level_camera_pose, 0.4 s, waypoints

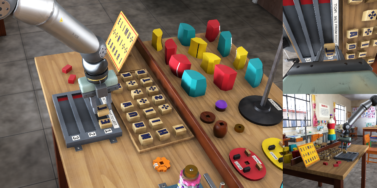R -85 796 932, 10 99 4, 93 -10 35, 35. Base. Camera 1643, 3 62 78, 100 -5 0
R479699483510599504593490535035 B500500500

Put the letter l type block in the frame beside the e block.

R479703483510599503593490535026
